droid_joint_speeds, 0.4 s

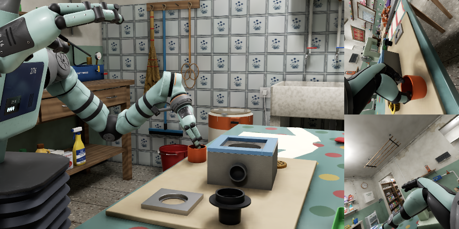R joints 16 39 58 124 -99 69 -154, 423 -399 353, 47 88 -3, 81 -42 42, 81, tips 13 -10 103, 18 89 104, 3 90 105. L joints 36 37 -2 115 89 -103 -17, 540 213 61, 39 11 -91, -25 97 0, 14, tips 13 -21 104, 14 -57 104, 5 -37 62. Torso joints 146. Camera 581 -894 326, -10 98 -16, 100 10 -1

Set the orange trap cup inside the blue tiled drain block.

[0.00, 0.00, 0.01, 0.00, 0.00, 0.00, 0.00, 0.00, 0.000, 0.000, 0.000, 0.000, 0.000, 0.000, 0.000, 0.000, 0.000, 0.31, 0.18, -0.07, -0.02, 0.31, -0.15, 0.24, 0.60, 0.000, -0.038, 0.005, 0.001, 0.053, 0.005, 0.000, 0.000, 0.000, 0.000]
